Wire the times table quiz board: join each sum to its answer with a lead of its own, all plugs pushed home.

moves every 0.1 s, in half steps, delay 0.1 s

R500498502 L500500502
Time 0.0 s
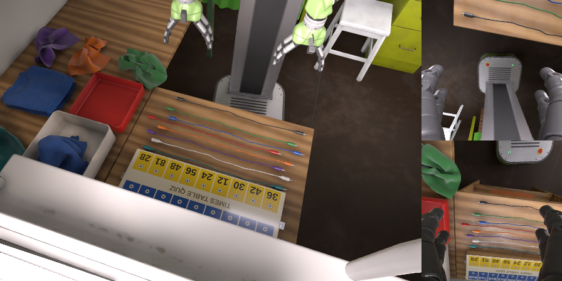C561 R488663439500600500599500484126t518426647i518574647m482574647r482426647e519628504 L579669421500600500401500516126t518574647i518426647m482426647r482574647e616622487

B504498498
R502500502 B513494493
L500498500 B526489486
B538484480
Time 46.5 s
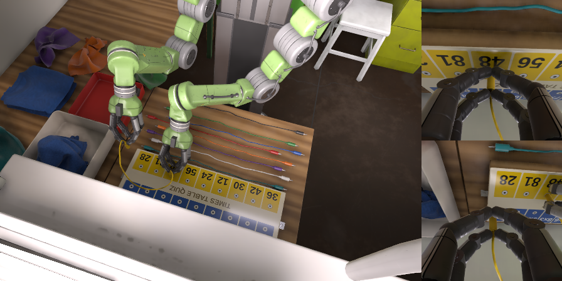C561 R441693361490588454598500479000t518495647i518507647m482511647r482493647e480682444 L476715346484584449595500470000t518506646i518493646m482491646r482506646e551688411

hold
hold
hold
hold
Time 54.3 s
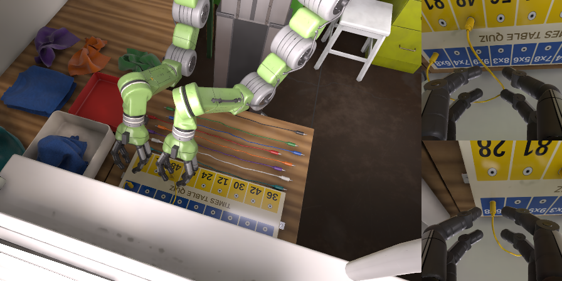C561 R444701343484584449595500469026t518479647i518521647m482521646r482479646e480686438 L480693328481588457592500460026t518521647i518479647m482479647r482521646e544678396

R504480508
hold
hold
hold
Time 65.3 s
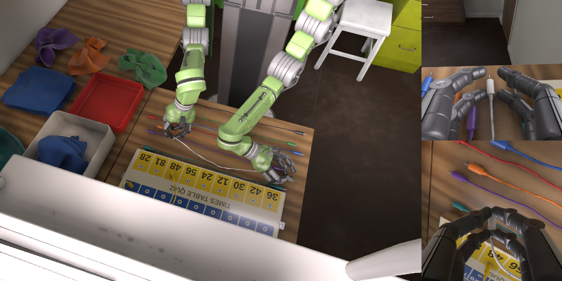C561 R475712378473596492595528512000t518494647i518506647m482509647r482491648e494680455 L574724342582547467463500407014t518515646i518485646m482485646r482515646e571678421

L500510502
R500500500
L502508504
Lm500499500
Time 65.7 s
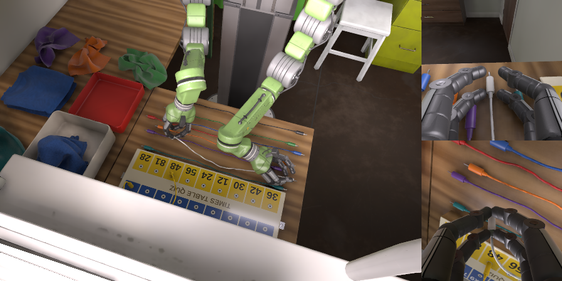C561 R475712378473596492595528512000t518494647i518506647m482509647r482491648e494680455 L574726342582547467463500407015t518516647i518485646m482485647r482515646e570678420

hold
hold
Lt500495500i500505500m500505500r500496500
hold
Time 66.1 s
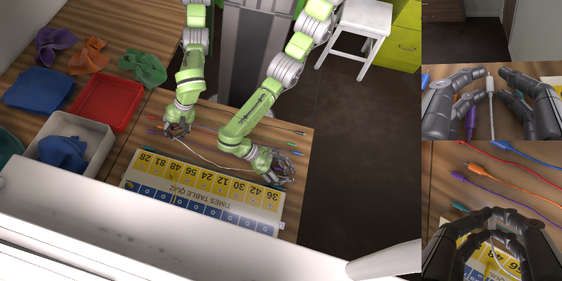C561 R475712378473596492595528512000t518494647i518506647m482509647r482491648e494680455 L574726342582547467463501407015t518516647i518485646m482484646r482515646e570678420

Lt500495500i500505500r500495500
Lt500495500i500505500m500506500r500495500
Lt500495500i500505500r500495500
Lt500495500i500505500m500506499r500495500
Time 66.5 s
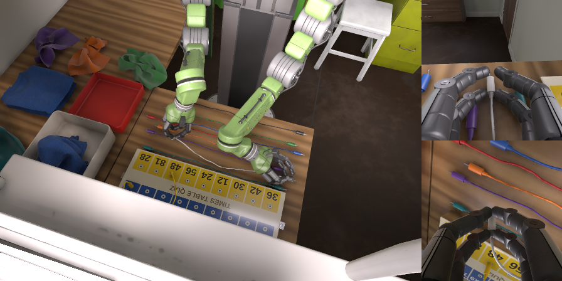C561 R475712378473596492595528512000t518494647i518506647m482509647r482491648e494680455 L574726342582547467463501407003t518510647i518490647m482487647r482511646e570678420

Lt500499500i500501500m500503499r500499500
Lt500497498i500505498m500507497r500496498
L502506504
L500502504t500496498i500506497m500508497r500494497
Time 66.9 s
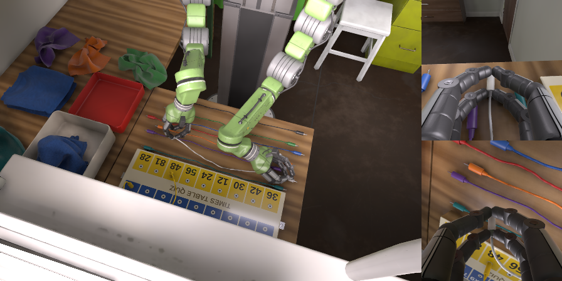C561 R475712378473596492595528512000t518494647i518506647m482509647r482491648e494680455 L574726342582547467463501407000t518507647i518493647m482488647r482508647e570678420

R504500500 L498492504496498502500r500495498
R508498500 L498476504494496504500i500505498
R508498500 L496464504493492510500m500507498
R506498502 L496460506491486517500
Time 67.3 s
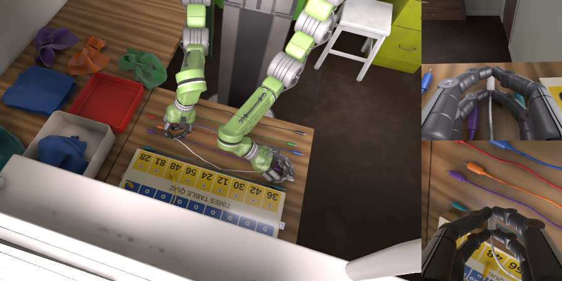C561 R475712378473596492595528512000t518494647i518506647m482509647r482491648e494680455 L574725342582548468463500407000t518506646i518494646m482490646r482507646e571678421

L498466506491484519500
L500474504491486517500
L500482502495490510500
hold
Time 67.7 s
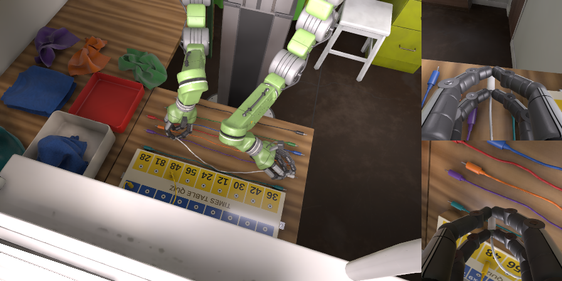C561 R476712378473596492595528512000t518494647i518506647m482509647r482491648e494680455 L573717343578556472473489404000t518506646i518494646m482490647r482508646e572676421

L500498502
hold
hold
hold
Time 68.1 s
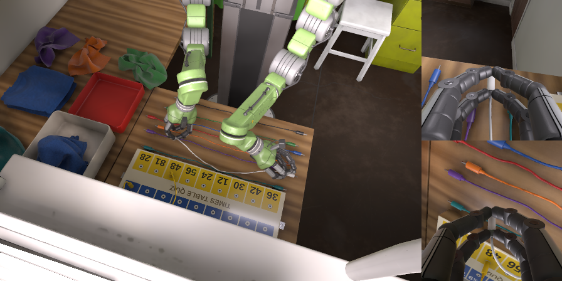C561 R476712377473596492595528512000t518494647i518506647m482509647r482491648e494680455 L573716343578557473476488404000t518506646i518494646m482490647r482508646e572675421

R500496502498502498500 L498494502496496506500
R500490502494504498500 L496488504495490514500
R498482502492506496500 L492478506491482525500
R496478502488508495500 L489468509486476533500
R494472502484510493500 L485460511483468543500
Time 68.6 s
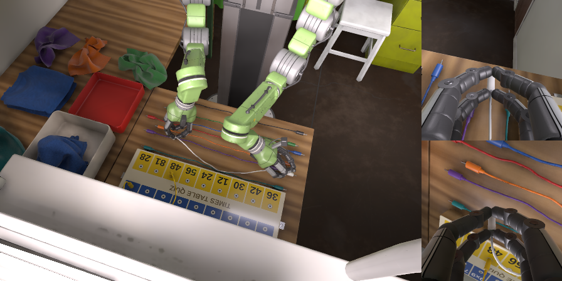C561 R476710377474596489596527508000t518494647i518506647m482509647r482491648e494680455 L572715344574563476483483403000t518506646i518494646m482490647r482508646e572674420

R494468502482512493500 L483456513481464549500
R494464502481512491500 L481454511481462551500
R494466502481512491500 L479456513481462551500
R494466502481512491500 L479458513481462551500e519480511
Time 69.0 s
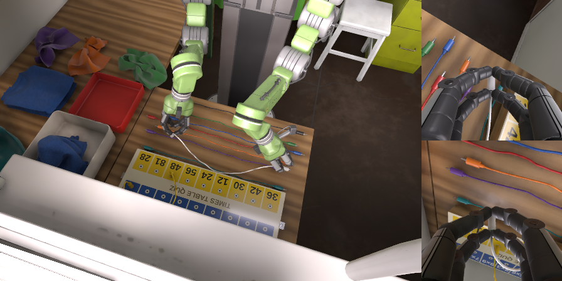C561 R475704377478595479598522498000t518494647i518506647m482509647r482491648e493681458 L567707346554582482515469406000t518506646i518494646m482491647r482508646e575672421

R494466502482514493500 L479458513481460551500e523478517
R494466502482514493500 L477458513481460551500e523486521
R494468502481512491500 L473460516479462551500e522498525
R490468501483512491500 L463462514481466549500
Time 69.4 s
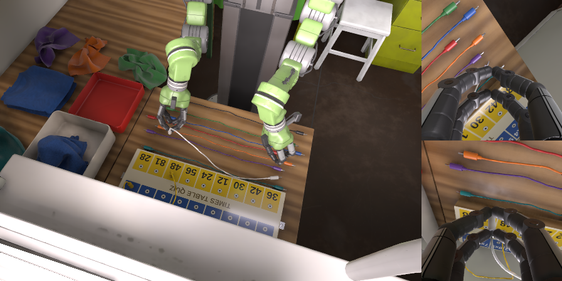C561 R474697377481593468598515486000t518494647i518506647m482509647r482491648e493682460 L562698349527594480551468420000t518506646i518494646m482493646r482506646e579668424

R486470499486510493500 L447466515483468545500
R478476493486510495500 L423472515486472539500
R471482490488508495500 L399478514488476533500
R465484488490508497500 L379482515490480527500
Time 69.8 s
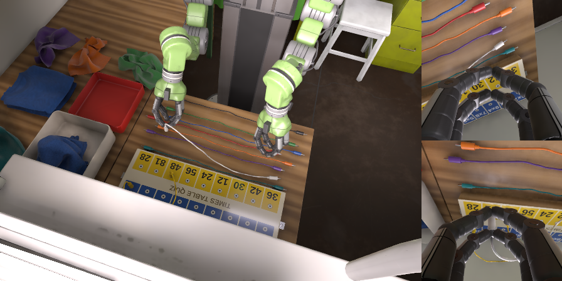C561 R471691376484590459597507477000t518494647i518506647m482509647r482491648e492683460 L550692351502595470577480439000t518506646i518494646m482493646r482506646e580672427

R461486486492506496500 L369484518491482525500
R459488484492506496500 L363486516491484525500t500497499
R457490481492504496500 L363488512491486523500i500504498
R456498467492504498500 L366490502493488518500
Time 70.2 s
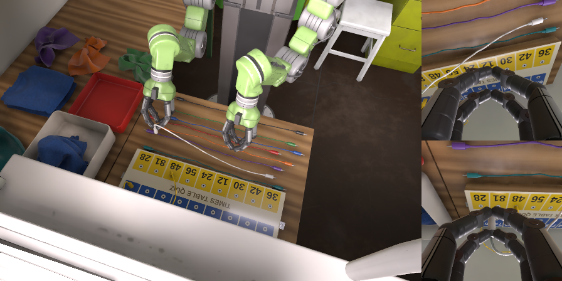C561 R463688373485588455596503472000t518494647i518506647m482509647r482491648e490684457 L523688353489592463587491451000t518506646i518494646m482493646r482506646e571676423

R455506453494504498500 L373494492493490516500
R456520443 L389502481495494512500
R460534440496502500500 L408508474497496510500
R473546450 L434512476
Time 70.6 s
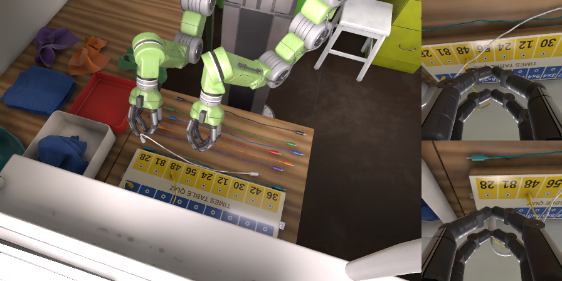C561 R453690363485586452595500470000t518494647i518506647m482509647r482491648e485684450 L497687352483589458591498459000t518506646i518493646m482493646r482506646e557675417

R482554465 L459516481498500504500
R493556482 L481516489
R500552492 L496514494
R504540498 L502510498
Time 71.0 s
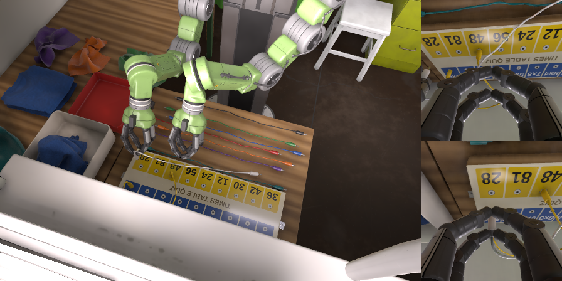C561 R448701355485586451595500469000t518494647i518506647m482509647r482491648e484686447 L486691347481589457592500460000t518506646i518493646m482493646r482506646e551674414

R502526500 L504508498t500498499
hold
R502504502
hold
